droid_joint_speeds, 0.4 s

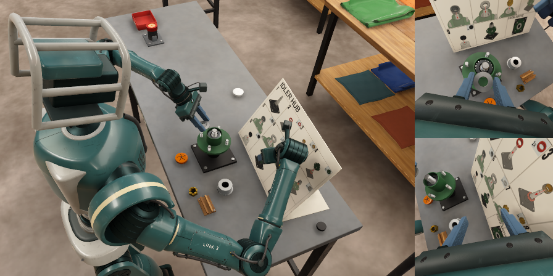R joints 52 34 -40 93 -106 85 -29, 540 -131 186, 20 52 -83, 93 -36 0, 72. L joints 63 57 -72 130 -119 64 28, 422 118 170, 40 -41 -82, -71 -70 0, 41. Torso joints 470. Base. Camera -2 -623 1108, 33 55 -77, 87 -49 1

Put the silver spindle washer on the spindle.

[0.00, 0.00, 0.00, 0.00, 0.00, 0.00, 0.00, 0.35, 0.01, -0.10, -0.01, -0.09, -0.01, 0.02, 0.00, 0.72, 0.000, 0.000, 0.000, 0.000]
